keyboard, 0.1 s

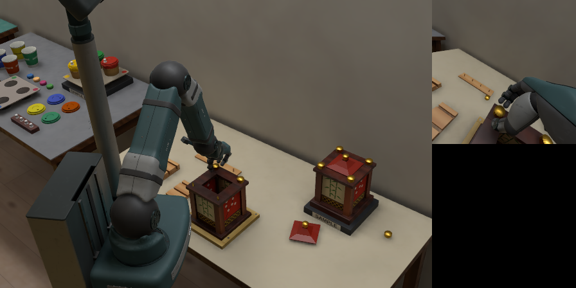R -78 1173 1491, -21 96 19, 66 -1 75, 33, tips 15 23 124, 24 71 125, 6 71 125. Base. Camera 1361, -4 59 81, 100 7 0

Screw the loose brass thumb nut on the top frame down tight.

> a1 k2 q5 l3 x1
